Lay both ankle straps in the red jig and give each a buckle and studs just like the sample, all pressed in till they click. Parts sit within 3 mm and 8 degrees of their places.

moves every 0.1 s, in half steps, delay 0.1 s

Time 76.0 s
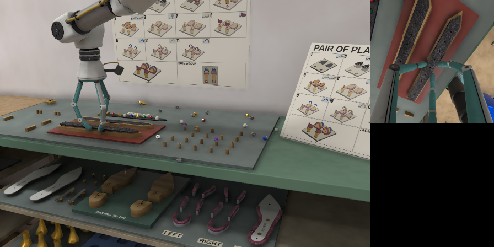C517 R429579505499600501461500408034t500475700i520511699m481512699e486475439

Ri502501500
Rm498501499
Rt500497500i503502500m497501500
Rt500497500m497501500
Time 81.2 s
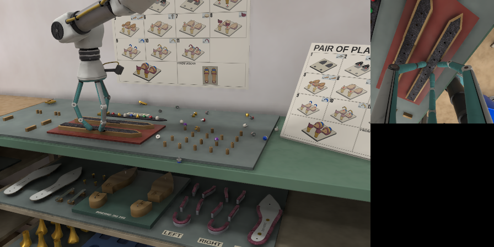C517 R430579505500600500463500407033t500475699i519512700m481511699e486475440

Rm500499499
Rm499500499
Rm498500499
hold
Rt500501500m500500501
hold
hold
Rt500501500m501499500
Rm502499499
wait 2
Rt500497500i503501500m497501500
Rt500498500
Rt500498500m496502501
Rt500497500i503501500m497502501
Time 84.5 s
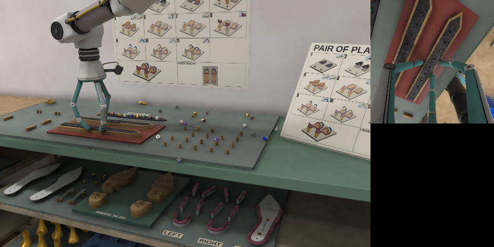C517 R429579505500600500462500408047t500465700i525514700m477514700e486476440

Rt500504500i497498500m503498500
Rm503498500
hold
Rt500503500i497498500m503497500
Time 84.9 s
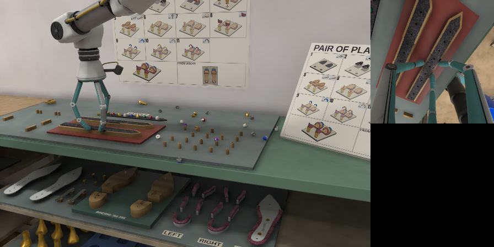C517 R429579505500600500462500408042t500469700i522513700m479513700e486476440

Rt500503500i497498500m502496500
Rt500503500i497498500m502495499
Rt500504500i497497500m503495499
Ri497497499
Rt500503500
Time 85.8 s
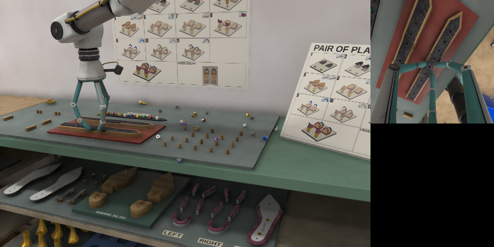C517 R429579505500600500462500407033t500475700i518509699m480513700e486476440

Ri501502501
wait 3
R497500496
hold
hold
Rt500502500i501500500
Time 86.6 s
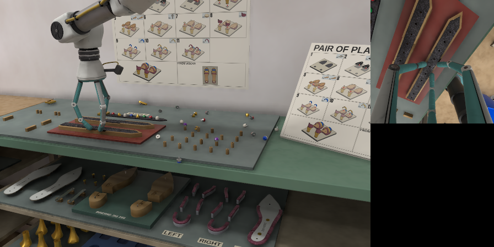C517 R429579505500600500462500408032t500476699i518511700m481510700e486476440

R499500497
hold
R499500497
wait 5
R499500497
hold
hold
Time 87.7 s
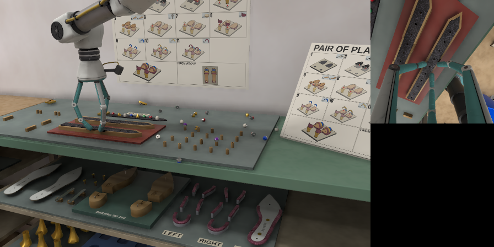C517 R429579504500600500462500408032t500475700i519511700m481510700e486476440

hold
Rt500499500i501501500
hold
Rt500499499i502502500
R498498499
hold
Rt500501501i501501501
Ri499499501
Ri499499500
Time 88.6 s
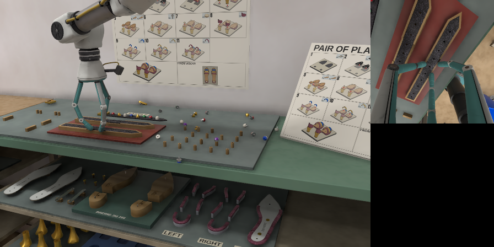C517 R430579504500600500462500408033t500475699i521513700m482508699e486476439

Rt500501500
Rt500502500i499498499
Ri498497499
Rt500502499
Rt500498500i503501500m498501500
Ri503503500m498501499
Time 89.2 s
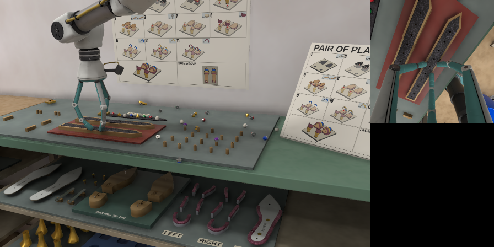C517 R430579504500600500462500408030t500476700i518510699m482509699e486475439

Rt500497500
Rt500497500i503503501m497501500
Rt500497500m496502501
Rt500497500i502502500m496503501
Rt500497500i501501500m497503501
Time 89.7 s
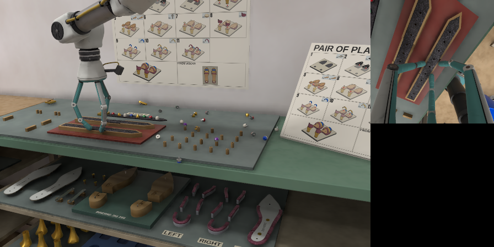C517 R430579504500600500462500408040t500472700i523514700m478510699e486476439

Rt500497500m498503500
Rt500497500i501500500m497503500
Rt500497500m498503500
Rt500497500m499501500
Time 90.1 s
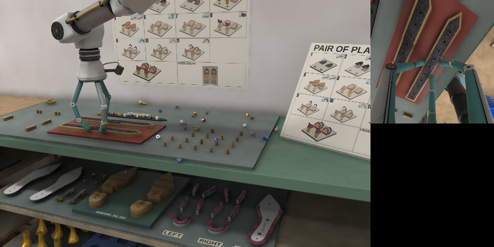C517 R430579504500600500462500408047t500467700i524515700m475514699e486475439

Rt500497500
Rm501499500
Rt500499500
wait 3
R497498501
hold
hold
R498488499t500501500i506503500m495503500
R497478501500502500500
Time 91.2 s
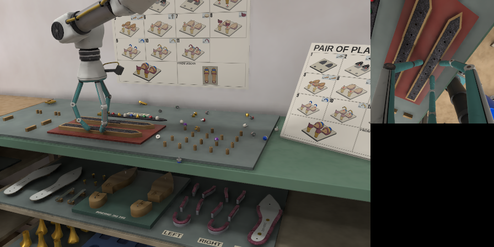C517 R430580505500600500462500408049t500464700i525515700m475514699e486476440

R491472509499516502500m495503500
R483472521501536503500
R470476539500568504500
R457480557501594507500e489506546
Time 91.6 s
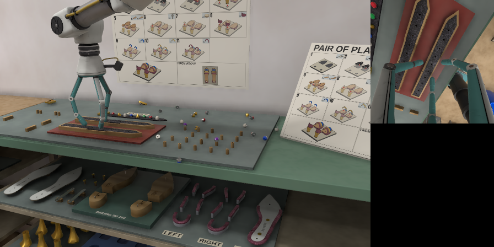C517 R428576507499600500452500412057t500465700i530518700m470517699e486475440

R445484571500612509500e484510561
R439486584500620509500
R435490588499624511500
R433490592498624513500
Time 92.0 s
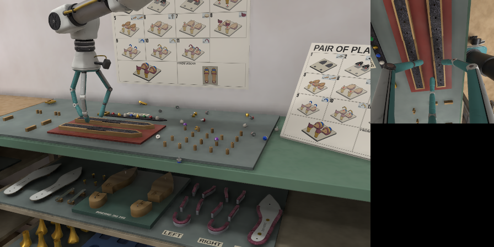C517 R420573518495600502411497455057t500465700i530518700m470518699e483476450

R430492593496622513500
R430494595496622513500e461528576
R430496595493620514500e460524574
R429496597493620514500
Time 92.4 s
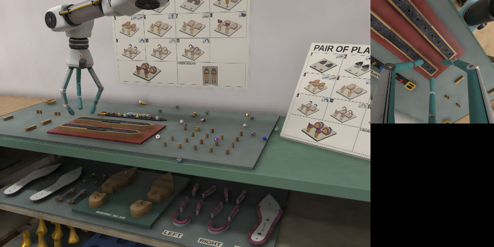C517 R409573533490599504403490521057t500465700i530518700m470518699e477481462

R429496597492618516500
R429496597490618515500
R429498597489616517500
R429498597488616516500
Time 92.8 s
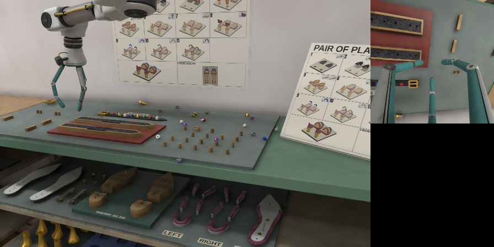C517 R397572549486599507437486576057t500465700i530518700m470518699e469485475

R429498597487616518500e435532564
R429498597486616520500e431530564
R429500597486616520500e429530559
R428500598483616521500e426526557
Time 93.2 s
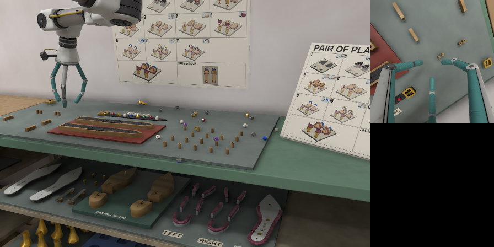C517 R386572565481598509496490599057t500465700i530518700m470518699e458491486

R429502597483616521500
R429502597481614522500
R429502597480614523500
R429502597478614523500
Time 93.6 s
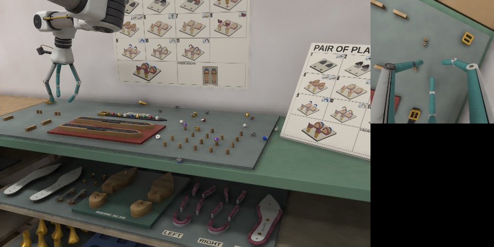C517 R374573581477597512557503582057t500465700i530518700m470518699e445495495

R430504595477614524500e398516550
R430504593475614524500
R433504592474616525500
R434506590473616527500
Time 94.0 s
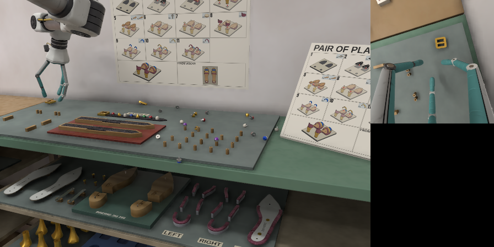C517 R363574596473595514592522532057t500465700i530518700m470518699e428498504

R437508583472612526500
R445510573473602524500
R457512557480578519500
R469512541487554514500
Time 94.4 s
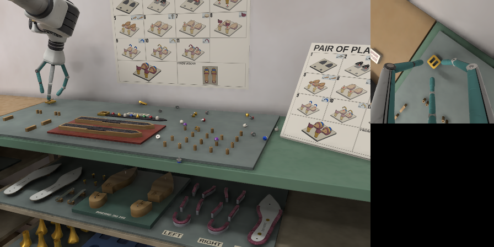C517 R353575610468593516589535470057t500465700i530518700m470518699e408498510

R482508523495530506500
hold
hold
hold
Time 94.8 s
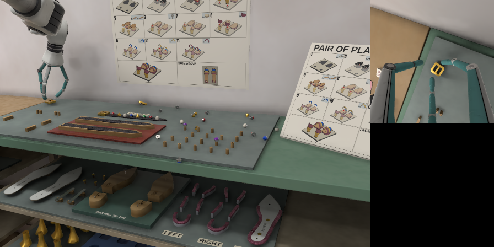C517 R350577614467593518580537453057t500465700i530518700m470518699e396496512

hold
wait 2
R498498495
R499498493
hold
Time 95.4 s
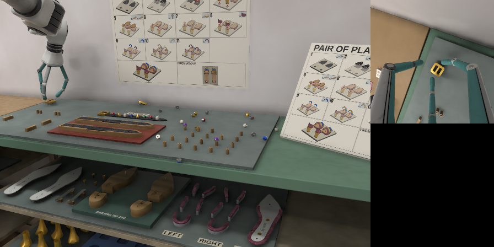C517 R350577614467593519580537453057t500465700i530518700m470518699e397496512

hold
hold
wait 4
R495508496500498500500
R494518495500496500500
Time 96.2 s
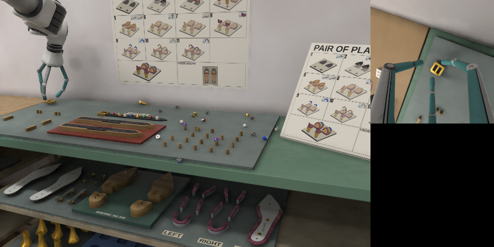C517 R350577614467593519580537453057t500465700i530518700m470518699e398497512

R492526494
R495524496
R497518496
R499512497
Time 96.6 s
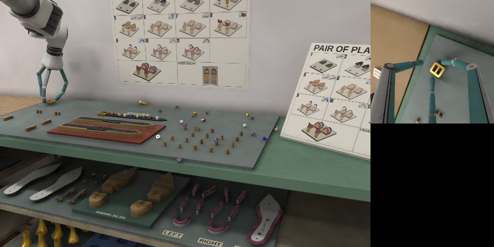C517 R349580614467593518581538455057t500465700i530518700m470518699e394497512

R497506496
hold
hold
Rt500499500i498499500m509495500
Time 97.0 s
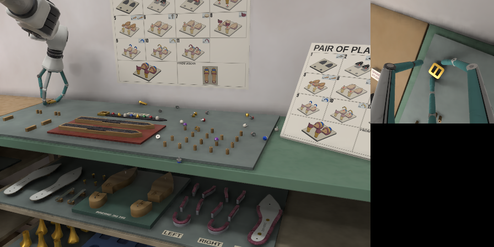C517 R349582614467593518581538455057t500465700i530517700m470518699e393497512

Ri485492499
hold
hold
Rm505498500
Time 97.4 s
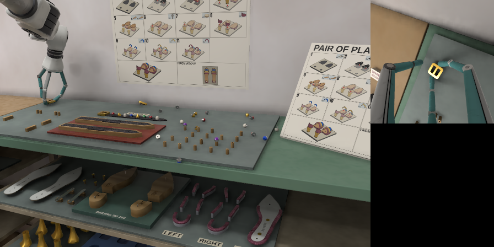C517 R349582614467593518581537455045t500464700i521511700m475513700e393497512

Rm509498499
Rm512497498
Rm515497497
Ri494499499m516497496
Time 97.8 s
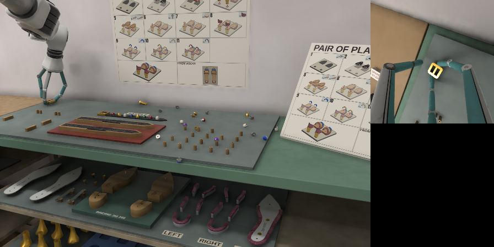C517 R349582614467593518581537455044t500464700i522510700m477512700e393497512

Rm516497495
hold
hold
R506488487499492497500e518492500
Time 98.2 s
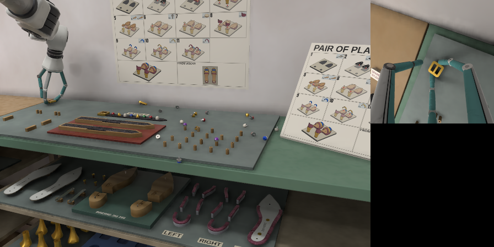C517 R349582614467593518581538455044t500464700i526511701m482511699e393497512

R515478474500482496500
R536470449500462491500
R555468422500446487500
R573470400500434487500
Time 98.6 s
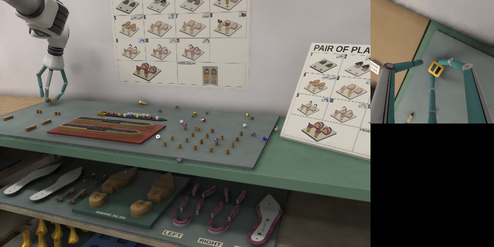C517 R352580609468594514587535465044t500464700i526511701m482511698e400498511

R582474386499428488500
R586480382498428490500e625502458
R587482380495428491500e616494454
R587486380495428493500
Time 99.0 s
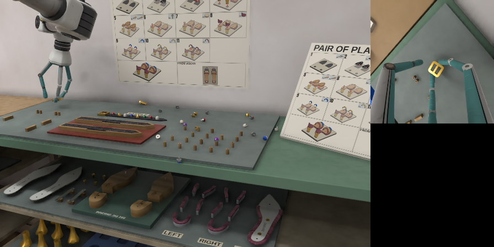C517 R366576591472596503596528500044t500464700i526511701m482511698e422500506

R586488377494428495500
R587490380494428499500
R585490379493430501500
R587492380492430503500e583490443
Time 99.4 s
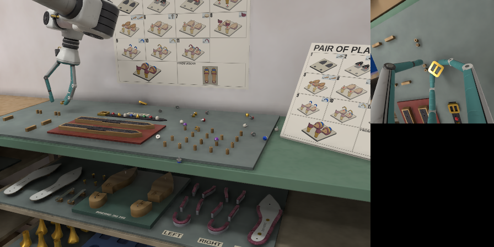C517 R381575572476597491589526537044t500464700i526511701m482511698e439499497

R587494380491430505500e577490442
R587498380490430506500e574486440
R584500383491430509500
R577502393490432511500
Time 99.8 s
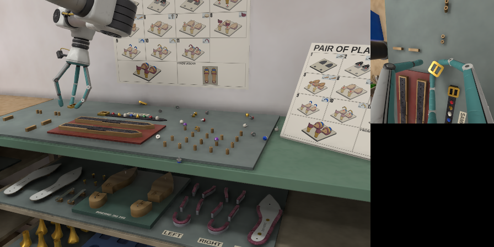C517 R396574552479595478568530567044t500464700i526511701m482511698e453498488

R568504406490438511500
R550508429491452509500
R533510450495468506500
R516508472
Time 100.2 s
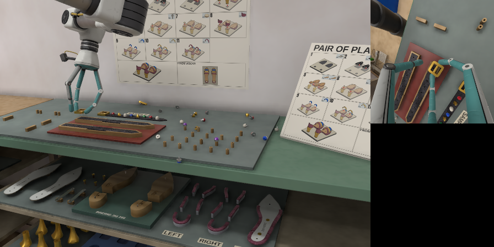C517 R407575537483593468542536583044t500464700i526511701m482511698e461497479

hold
R500500496498498499500
hold
hold
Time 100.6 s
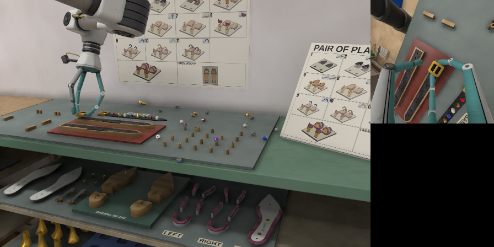C517 R409576534483593466537538585044t500464700i526511701m482511698e463497477

hold
hold
hold
R497498501
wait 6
R500498496511498501500
R502498492522496500500
